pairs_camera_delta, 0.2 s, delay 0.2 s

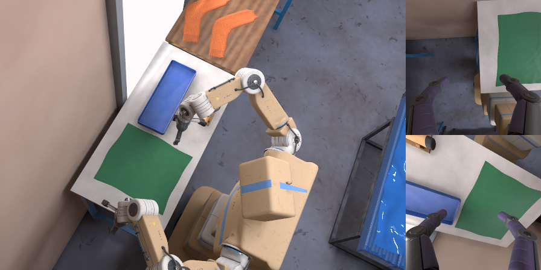R -112 -17 1709, -29 38 88, -6 91 -42, 94, tips 0 -57 146, 0 53 147. L -304 306 1498, -28 26 92, 44 -82 36, 94, tips 0 57 146, 0 -53 147. Base. Camera 1771, 15 -36 -92

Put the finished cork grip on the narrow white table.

R: position x=+64 y=-59 z=+55 rotation rx=+2.3 ry=-19.5 rz=-23.0 grip=-28 thumb thumb_x=+0 thumb_y=+12 thumb_z=+0 index index_x=+0 index_y=-19 index_z=+0 | L: position x=-47 y=-56 z=+77 rotation rx=+8.6 ry=-10.4 rz=+4.0 grip=-26 thumb thumb_x=+0 thumb_y=-11 thumb_z=+0 index index_x=+0 index_y=+17 index_z=+0 | base forward=+0 left=+0 turn_left=+0.0
